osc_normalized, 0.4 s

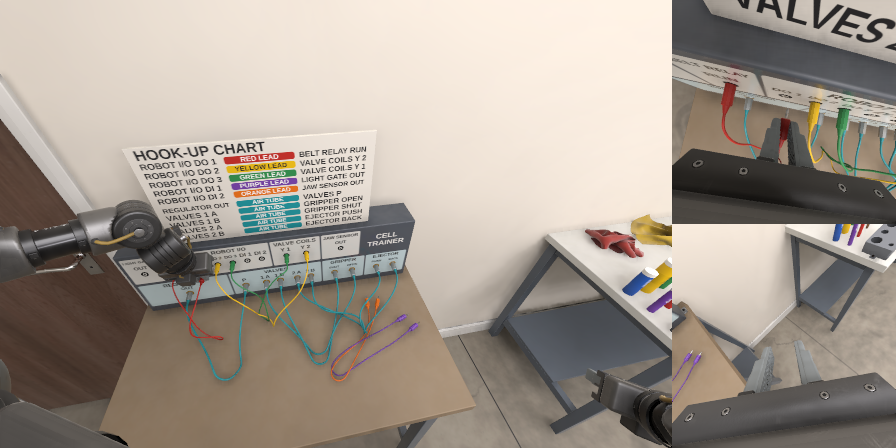R 465 -406 1075, 68 -10 -73, -15 -99 0, 30. L 489 517 1032, 37 19 -91, 45 -89 0, 12. Base. Head 16 40. Camera 132 24 1626, 73 22 -64, 28 -96 0

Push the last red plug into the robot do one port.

[0.000, 0.000, 0.000, 0.000, 0.000, 0.000, 0.46, 0.082, 0.067, 0.003, 0.002, -0.007, 0.000, 1.00, 0.000, 0.000, 0.000, 0.000, 0.000]
